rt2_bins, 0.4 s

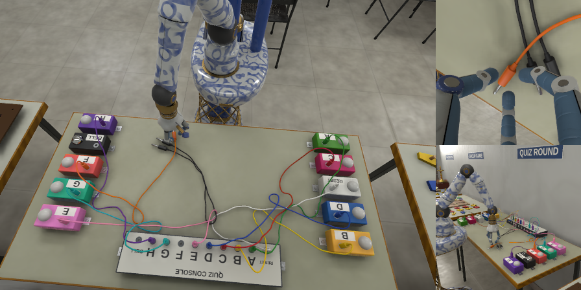R 368 -163 44, -6 -2 -100, 27 -96 1, 30, tips 0 -23 147, 20 12 147, -20 12 147. Base. Camera 857 23 844, -49 -1 -87, -7 100 3

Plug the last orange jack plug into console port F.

0 120 121 118 128 127 126 200 128 128 128 128 128 128 128 128 128 128 128 128
